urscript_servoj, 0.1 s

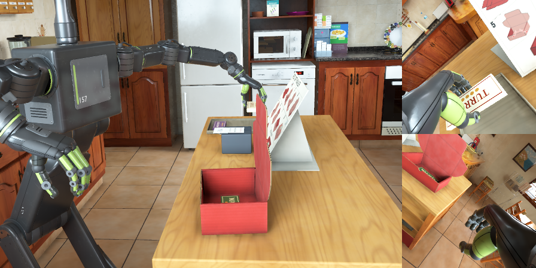R joints 58 99 -58 99 121 -51 -38, 415 -469 208, 12 8 -99, 86 49 14, 34, tips 15 23 124, 20 72 126, 4 72 126, -13 72 121, -27 74 109. L joints 79 93 -97 44 129 -47 -43, 317 793 105, 1 1 -100, -94 -33 -2, 49, tips 15 -15 124, 21 -79 125, 4 -79 125, -13 -79 122, -27 -75 109. Torso joints 470. Base. Camera 1001 -1050 518, -44 86 -27, 89 45 -4
servoj([1.0163, 1.7366, -1.0157, 1.7306, 2.1178, -0.8927, -0.6619]) # right
rq_move(166) # right
set_thumb([0.015, 0.023, 0.124]) # right
set_index([0.020, 0.072, 0.126]) # right
set_middle([0.004, 0.072, 0.126]) # right
set_ring([-0.013, 0.072, 0.121]) # right
set_little([-0.027, 0.074, 0.109]) # right
servoj([1.3716, 1.6281, -1.6843, 0.7767, 2.2487, -0.8223, -0.7553]) # left
rq_move(124) # left
set_thumb([0.015, -0.015, 0.124]) # left
set_index([0.021, -0.079, 0.125]) # left
set_middle([0.004, -0.079, 0.125]) # left
set_ring([-0.013, -0.079, 0.122]) # left
set_little([-0.027, -0.075, 0.109]) # left
set_torso([0.470])
set_base([0.000, 0.000, 0.0000])

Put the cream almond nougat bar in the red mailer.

servoj([1.0451, 1.7340, -1.0461, 1.7306, 2.1133, -0.8918, -0.6630]) # right
rq_move(165) # right
set_middle([0.004, 0.071, 0.126]) # right
servoj([1.2944, 1.7290, -1.4684, 1.0053, 2.0177, -0.8584, -0.5269]) # left
rq_move(162) # left
set_thumb([0.016, -0.039, 0.119]) # left
set_index([0.021, -0.065, 0.123]) # left
set_middle([0.004, -0.071, 0.124]) # left
set_ring([-0.013, -0.075, 0.121]) # left
set_torso([0.472])
set_base([0.000, 0.000, -0.0001])
